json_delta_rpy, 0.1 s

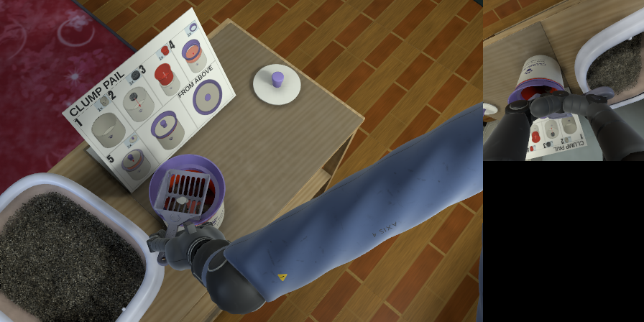R 705 -81 241, 52 2 -85, 25 95 18, 0, tips 0 -1 164, 15 -26 118, -15 33 179. Base. Camera 444 -28 1173, 30 -26 -92, -65 -76 0

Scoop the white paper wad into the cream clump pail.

{"arm": {"position": {"x": 0.4, "y": -0.5, "z": 6.0}, "rotation": {"roll": 3.0, "pitch": 2.5, "yaw": 0.0}}}
